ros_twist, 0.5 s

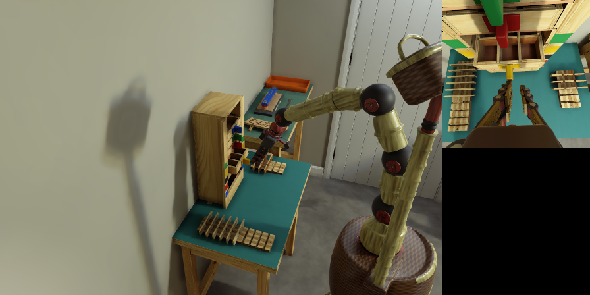R 640 1 224, 39 12 -91, 29 -96 -1, 19. Base. Camera -131 1192 1268, 53 -64 -56, -78 -62 -3

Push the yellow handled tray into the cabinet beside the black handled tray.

twist: {linear: {x: 0.068, y: 0.021, z: 0.000}, angular: {x: 0.00, y: 0.00, z: 0.00}}
gripper: {position: 0.019}
cmd_vel: {linear: {x: 0.000, y: 0.000}, angular: {z: 0.000}}
